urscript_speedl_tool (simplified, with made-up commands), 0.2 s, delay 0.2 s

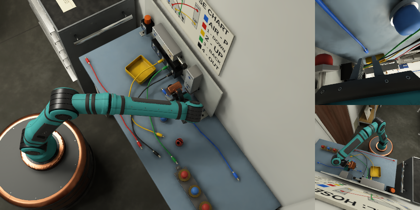R 89 1538 692, -41 66 64, -84 1 -54, 26. Camera 1600, 2 92 39, 100 -2 0

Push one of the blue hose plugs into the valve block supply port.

speedl(in_tool([-0.031, -0.010, 0.099, 0.07, 0.00, 0.06]), a=5)
rq_move(195)
